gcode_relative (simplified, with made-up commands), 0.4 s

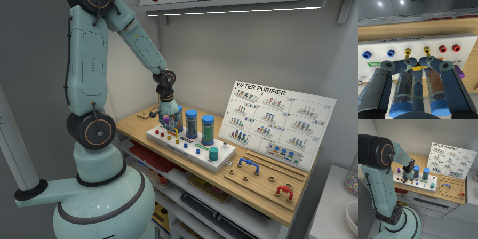R 200 -264 114, 8 -5 -100, 99 13 8, 11, tips 0 -12 145, 10 5 145, -15 9 146. Base. Camera -599 -226 591, 87 -9 -48, -13 -99 -5

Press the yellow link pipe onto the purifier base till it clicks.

G91 G1 X0.5 Y0.1 Z-10.6 A-0.9 B0.8 C-0.9 S0.0
